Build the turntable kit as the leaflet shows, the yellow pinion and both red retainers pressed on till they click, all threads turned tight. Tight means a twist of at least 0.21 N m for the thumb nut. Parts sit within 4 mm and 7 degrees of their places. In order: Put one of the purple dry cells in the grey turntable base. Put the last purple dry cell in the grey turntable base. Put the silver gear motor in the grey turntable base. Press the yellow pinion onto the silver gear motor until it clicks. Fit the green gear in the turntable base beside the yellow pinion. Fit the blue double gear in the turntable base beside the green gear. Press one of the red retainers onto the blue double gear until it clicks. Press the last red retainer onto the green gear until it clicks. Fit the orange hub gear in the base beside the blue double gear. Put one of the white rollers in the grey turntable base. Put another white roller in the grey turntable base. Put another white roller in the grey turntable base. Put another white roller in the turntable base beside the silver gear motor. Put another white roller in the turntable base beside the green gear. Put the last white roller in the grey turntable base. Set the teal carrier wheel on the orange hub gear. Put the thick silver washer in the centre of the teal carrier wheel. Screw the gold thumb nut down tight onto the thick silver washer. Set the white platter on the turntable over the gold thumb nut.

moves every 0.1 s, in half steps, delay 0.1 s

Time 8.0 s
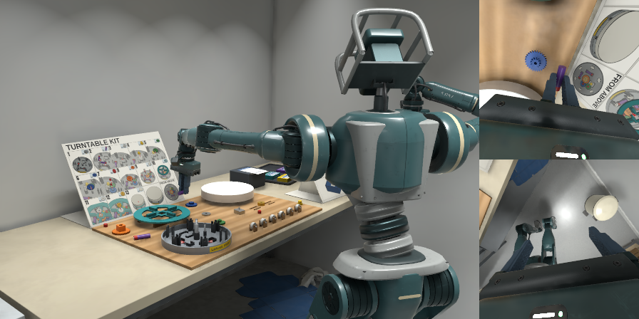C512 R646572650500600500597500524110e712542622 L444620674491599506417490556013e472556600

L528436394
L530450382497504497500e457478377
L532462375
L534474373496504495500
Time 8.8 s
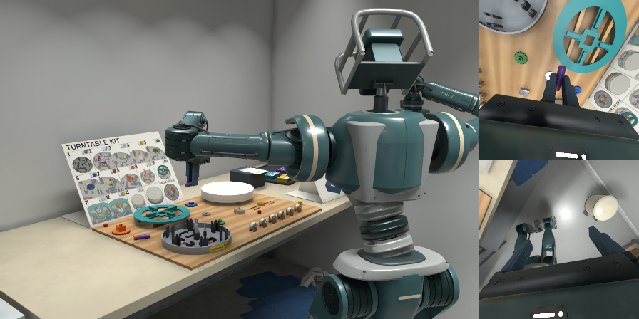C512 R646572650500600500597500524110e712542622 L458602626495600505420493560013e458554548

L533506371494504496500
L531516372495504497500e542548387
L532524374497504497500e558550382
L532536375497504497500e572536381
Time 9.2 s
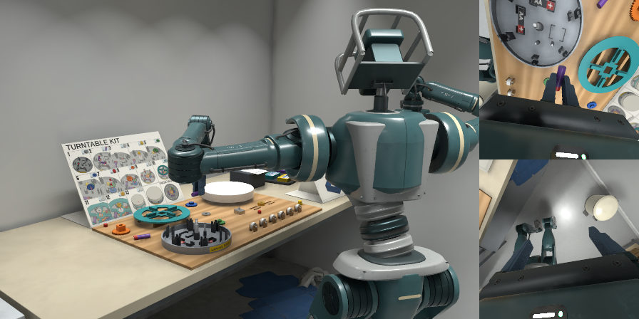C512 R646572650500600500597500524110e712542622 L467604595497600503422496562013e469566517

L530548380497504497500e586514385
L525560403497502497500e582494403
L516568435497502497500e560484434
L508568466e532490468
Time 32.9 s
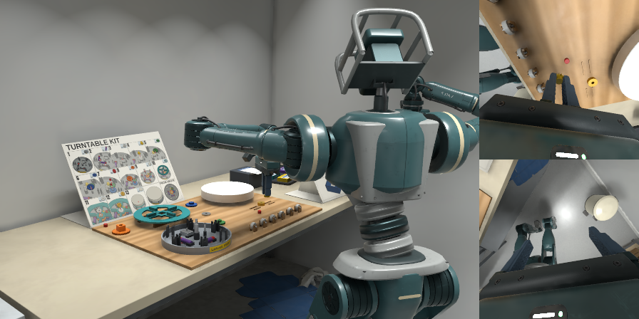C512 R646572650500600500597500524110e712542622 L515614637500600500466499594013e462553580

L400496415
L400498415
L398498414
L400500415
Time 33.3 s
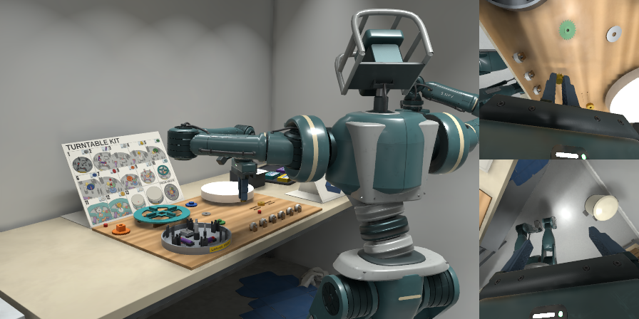C512 R646571650500600500597500524110e712542622 L495613619500600500466500594013e458556549

L400504415
L400506415
L400508415
L401514417e542516410
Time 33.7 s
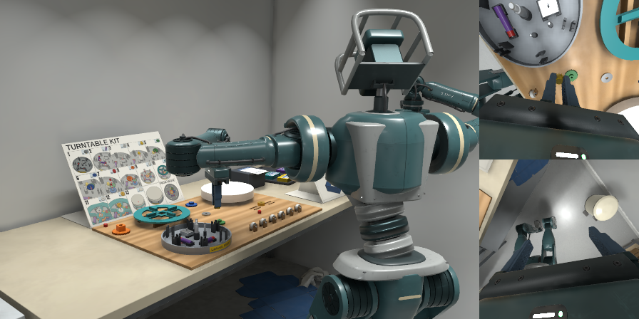C512 R646572650500600500597500524110e712542622 L476613602500600500466500594013e463559529

L407520423
L436532447
L465538472
L486526490
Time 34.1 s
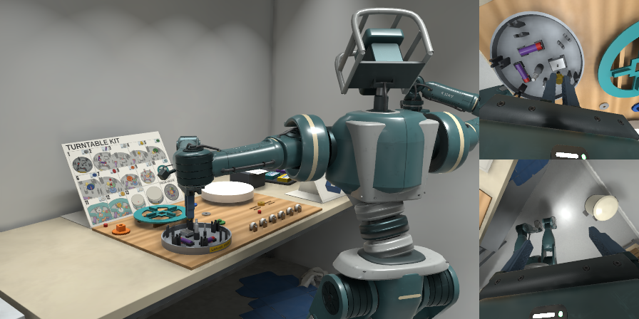C512 R646572650500600500597500524110e712542622 L458619586501600500466500594013e471561512

hold
hold
hold
hold
hold
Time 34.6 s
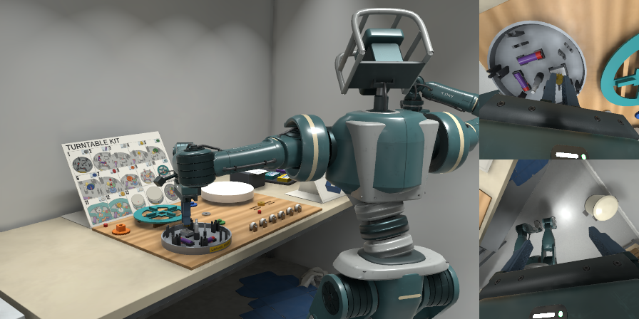C512 R646572650500600500597500524110e712542622 L457621585500600500466500594013e471561512

L503500501
hold
L501500502
hold
hold
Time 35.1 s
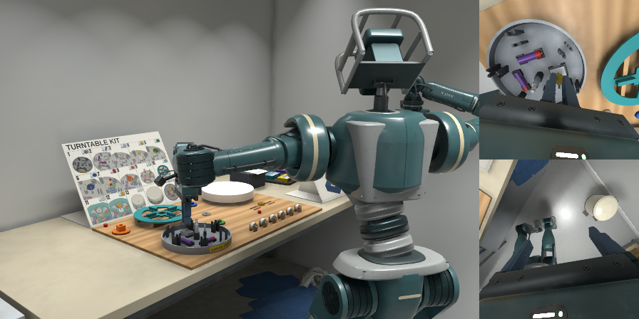C512 R646572650500600500597500524110e712542622 L457621585500600500466500594013e471561512

L499506498500498500500
L499510498
L497512499
L497514499
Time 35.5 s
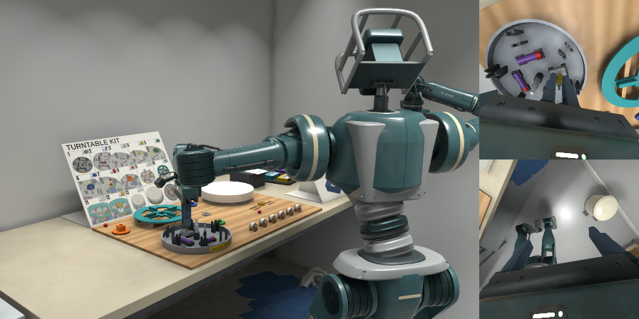C512 R646572650500600500597500524110e712542622 L457623585500600500465500594013e471561512

hold
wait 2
L500502500
L500498500
L501496497
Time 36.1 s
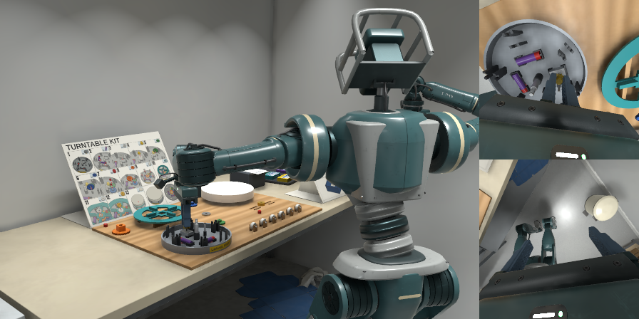C512 R646572650500600500597500524110e712542622 L456623585500600500465500594013e471560512

hold
hold
L500502500
L500506500
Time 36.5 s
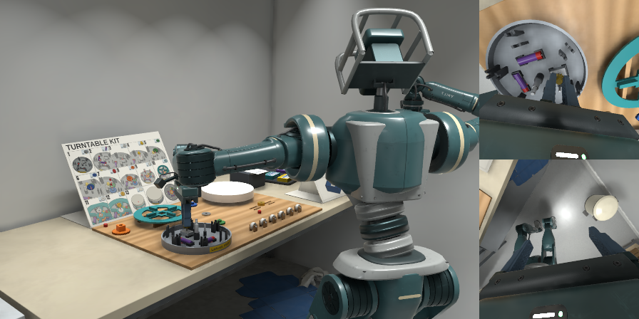C512 R646572650500600500597500524110e712542622 L457623585500600500465500594013e471560512

L500510500
L500508500
hold
hold
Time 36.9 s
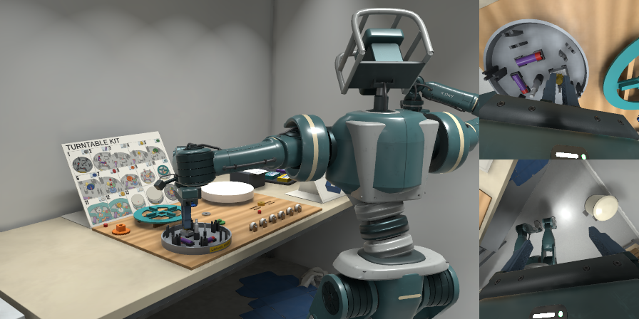C512 R646572650500600500597500524110e712542622 L457624585500600500465500594013e471560512

hold
hold
hold
L499500498
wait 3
L500510500
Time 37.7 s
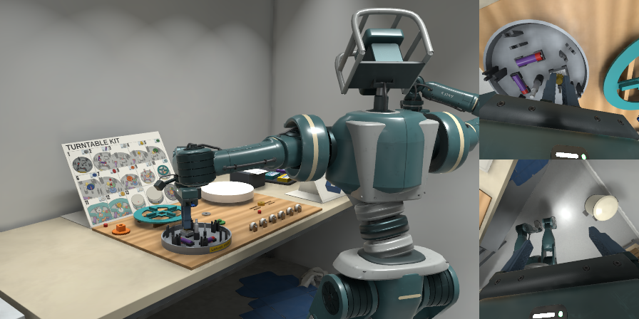C512 R646572650500600500597500524110e712542622 L457624585500600500465500594013e471560512

L500520500
L500526500
L500534500e499508503
L499534498e499508503
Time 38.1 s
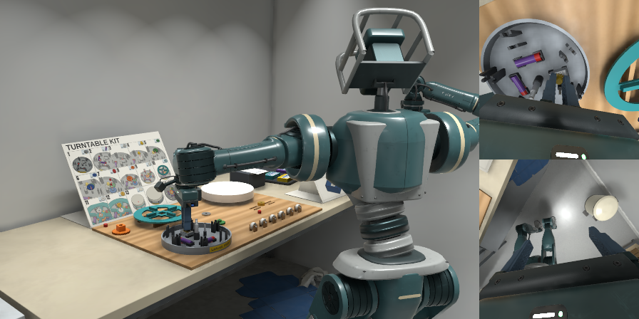C512 R646572650500600500597500524110e712542622 L457626585499600500465500594013e471560512

L499530498
L499520498
L499508498
L499500498
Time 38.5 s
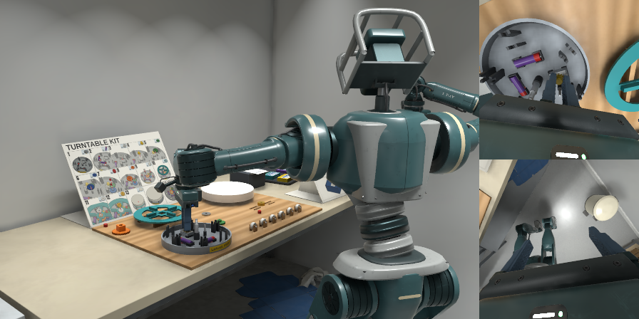C512 R646572650500600500597500524110e712542622 L457626585500600500465500594013e471561512

L499494498
L499492498
hold
hold
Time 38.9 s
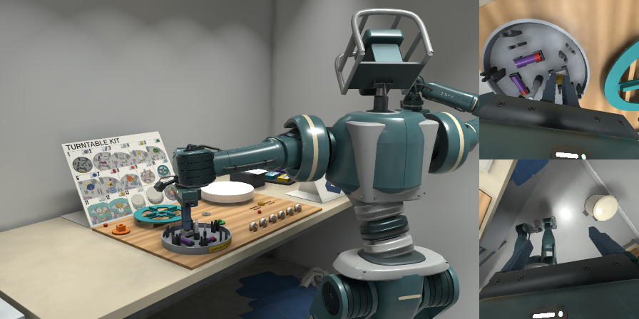C512 R646572650500600500597500524110e712542622 L457625585500600500465500594013e471561512

hold
L500504500
L500508500
L499508498
L499504498500500500510
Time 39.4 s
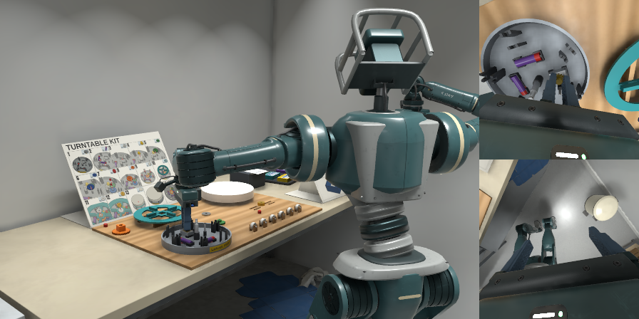C512 R646571650500600500597500524110e712542622 L457626585500600500465500594013e471561512

L499502498500500500506
hold
hold
L501496502
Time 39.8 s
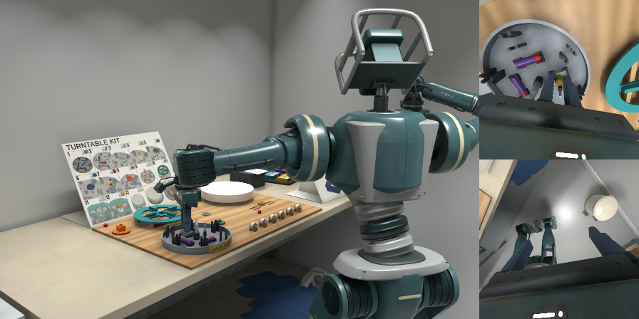C512 R646571650500600500597500524110e712542622 L456626584500600500465500594019e471561512

L501476502
L504456505
L522456528
L547470558500500500506
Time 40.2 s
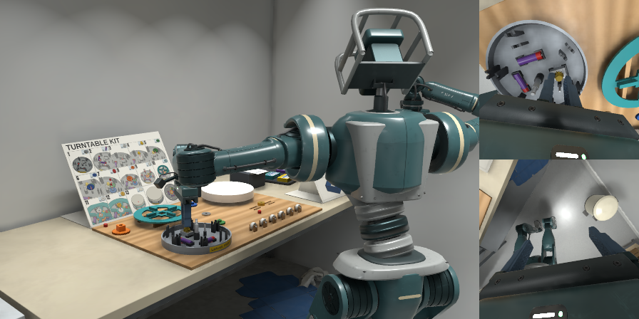C512 R646571650500600500597500524110e712542622 L457620586500600500465500594019e470560513

L563488582
L573504592
L575520593
L570532589
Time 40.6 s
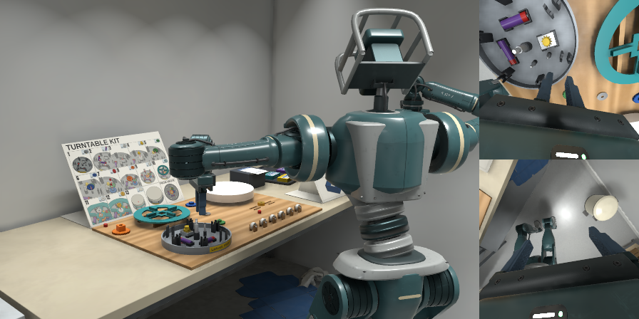C512 R646571650500600500597500524110e712542622 L471618604500600500465500594025e461558532

L552540567
L533542544
L515528520
hold
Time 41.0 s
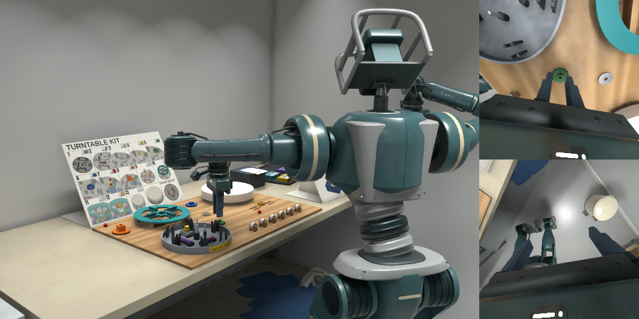C512 R646572650500600500597500524110e712542622 L480626616500600499465500594025e458558547

hold
hold
L499510498
L499520498
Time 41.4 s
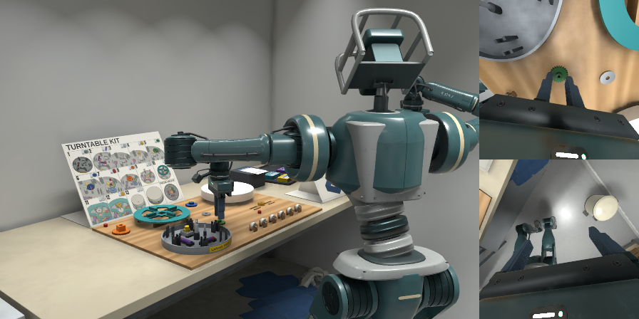C512 R646572650500600500597500524110e712542622 L480627617500600500465500594025e458558546

L499520498499500498500
L500512500
L500506500
L500502500
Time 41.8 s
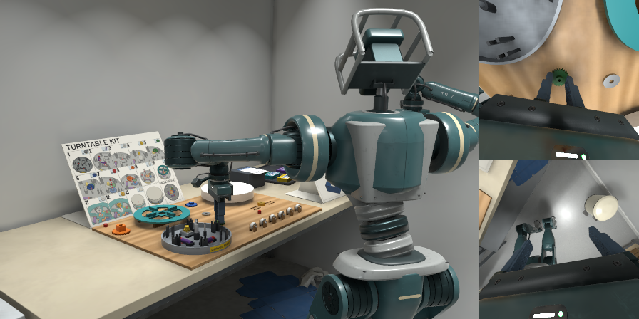C512 R646572650500600500597500524110e712542622 L480630616500600500465500594025e458559547

hold
L500500500500500500475
hold
hold
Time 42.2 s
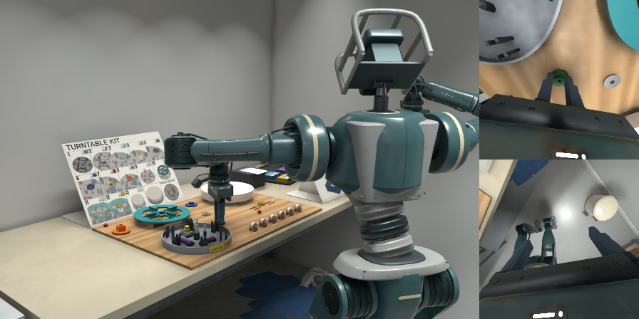C512 R646572650500600500597500524110e712542622 L480631616500600500465500594019e458559547

hold
hold
hold
L496472495
L488446483
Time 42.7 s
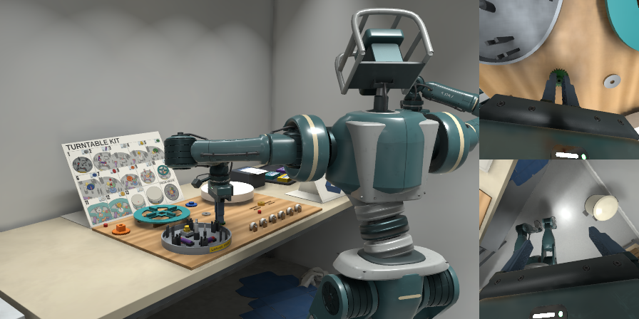C512 R646572650500600500597500524110e712542622 L480630616500600499465501594013e459558546

L468438456
L448446427e523504404
L436464410e533514390
L435482406e541518394
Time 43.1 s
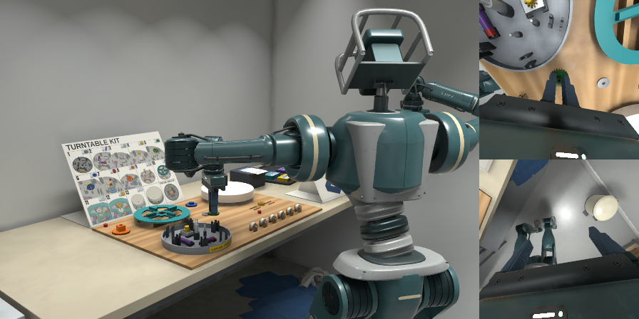C512 R646572650500600500597500524110e712543623 L473618605501600500465500594013e463559527

L446500421
L462510443
L479508469
L492502490
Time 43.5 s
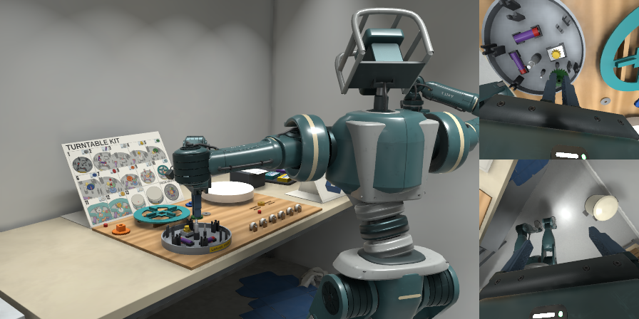C512 R646572650500600500597500524110e712542622 L463618589501600500465500594013e470561514

hold
hold
L499506503
L499514503
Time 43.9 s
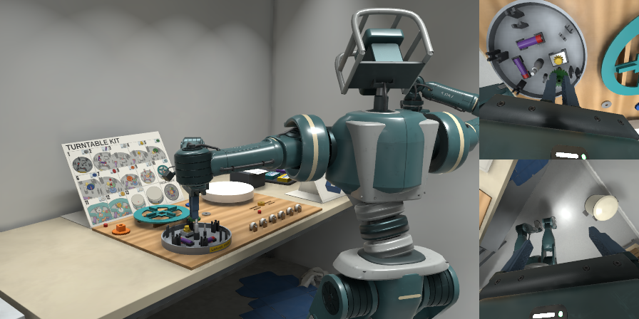C512 R646572650500600500597500524110e712542622 L462618589501600500465501594013e470561515

L500516500
L500514500
L500510500
L500504500
